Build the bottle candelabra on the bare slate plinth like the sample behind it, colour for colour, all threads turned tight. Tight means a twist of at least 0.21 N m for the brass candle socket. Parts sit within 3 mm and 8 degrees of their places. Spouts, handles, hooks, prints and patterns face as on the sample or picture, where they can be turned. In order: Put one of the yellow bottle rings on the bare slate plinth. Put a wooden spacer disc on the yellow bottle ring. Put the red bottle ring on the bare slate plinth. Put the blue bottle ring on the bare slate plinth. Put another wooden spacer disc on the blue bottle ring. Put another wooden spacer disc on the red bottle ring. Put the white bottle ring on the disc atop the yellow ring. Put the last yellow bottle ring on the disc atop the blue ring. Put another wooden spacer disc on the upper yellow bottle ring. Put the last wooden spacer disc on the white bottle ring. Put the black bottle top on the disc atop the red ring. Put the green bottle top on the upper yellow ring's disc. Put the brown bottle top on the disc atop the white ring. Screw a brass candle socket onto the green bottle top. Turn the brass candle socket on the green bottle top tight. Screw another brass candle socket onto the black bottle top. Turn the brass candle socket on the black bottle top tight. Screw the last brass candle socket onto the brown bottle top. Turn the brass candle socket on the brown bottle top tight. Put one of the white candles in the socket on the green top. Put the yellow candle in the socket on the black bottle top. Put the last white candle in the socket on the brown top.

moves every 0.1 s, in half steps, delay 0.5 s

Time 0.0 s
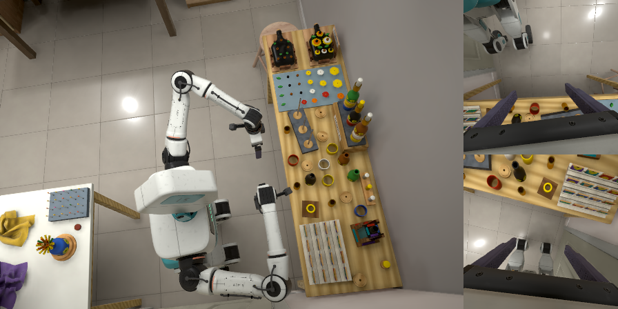C569 R498867322500600500521500402128e505809247 L487872399500600500479500598128e422787433

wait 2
R493498498499500504500
R481494493499498511500e498494492
R470490491502496518500e496492487
R461484490504496526500e496492480
R450476489504496532500e495492478
R440464490506494538500e493488477
R434450492510494543500e491488473
R431436495515496548500e490488470
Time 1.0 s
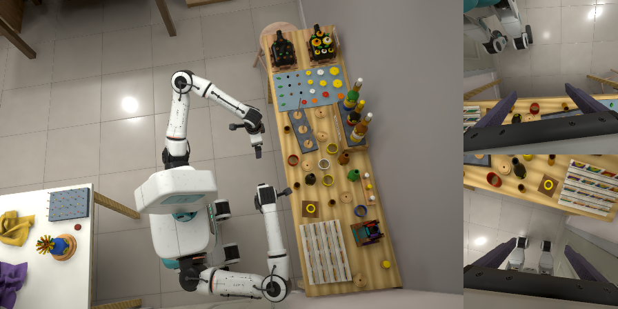C569 R496867321496600500522501402128e505809247 L487872399500600500479500598128e422787433

R430422499520496550500e489490466
R437402501525498551500e486486463
R443386493531500551500e483484461
R494498489503500501500 B500500500
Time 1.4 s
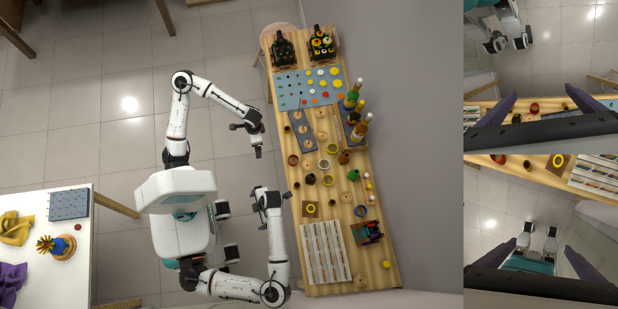C569 R484860319469595504524512404128e503806241 L487872399500600500479500598128e422787433

hold
hold
hold
R503498489
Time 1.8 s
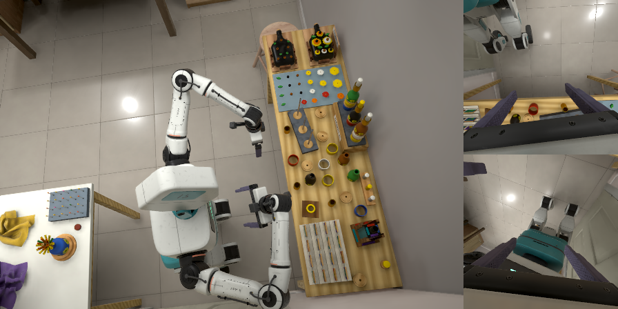C569 R473849321446583510523526406128e502805238 L487872401500600499479501598128e422787433

R499500496502500499500
R497500503 L499496492
R496498508
R497500511
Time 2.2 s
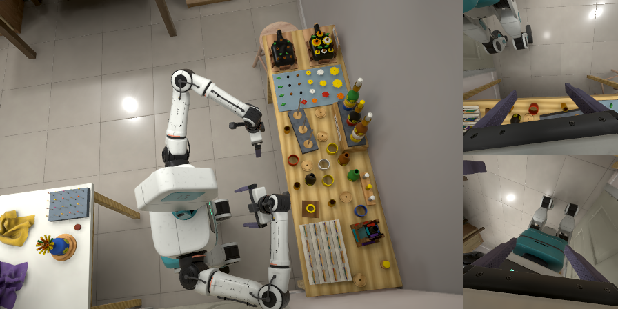C569 R472849321445583511523527406128e502805238 L487872400500600499479501598128e422787433

R499500509 L501500502
hold
hold
hold
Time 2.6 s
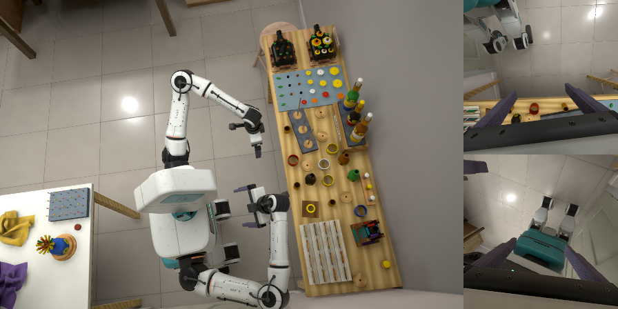C569 R471849321446583511523527407128e502805240 L487872399500600500479500598128e422787433

R500498500
R496488506503498503500
R488464516509496510500 L499500498
R481432527518494515500
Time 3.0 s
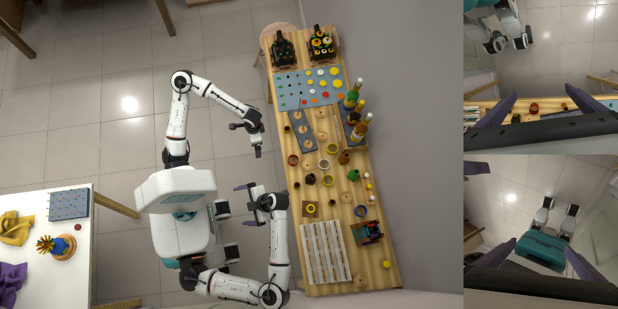C569 R471849322446583511523527407128e502805241 L487872400500600500479500598128e422787433

R473398534528492522500
R466366532537486530500
R465336522544482538500
R470312504552478544500
R478298478557474547500
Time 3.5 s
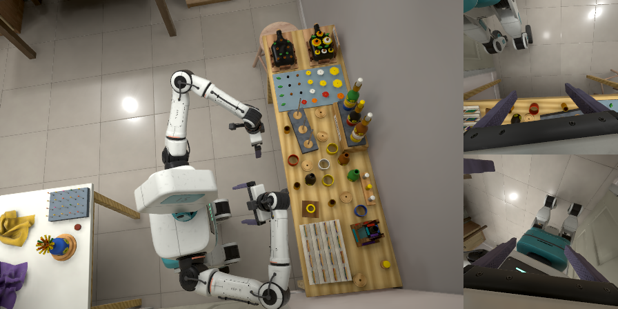C569 R470843325442580514523533409128e503805243 L487872400500600500479500598128e422787433

R492296450560470548500
R509306424562466547500
R523328402559464546500
R530358391554460544500
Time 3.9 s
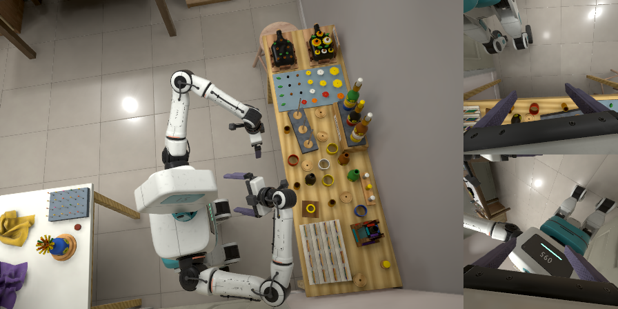C569 R464817331426562526522559422128e504806246 L487872399500600500479500598128e422787433

R531396400546460533500
R527434422535466524500
R517464448524474515500
R508484474511486507500
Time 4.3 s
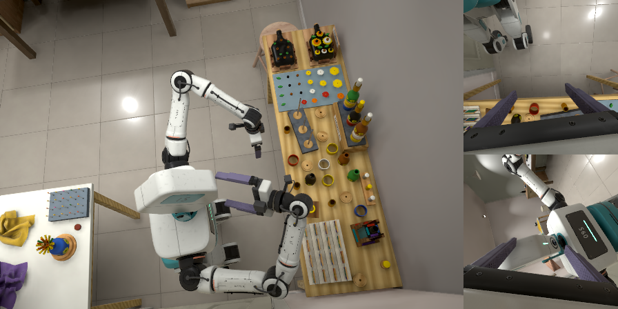C569 R462774321406521525509591459128e505810252 L487872399500600500479500598128e422787433

hold
hold
hold
hold
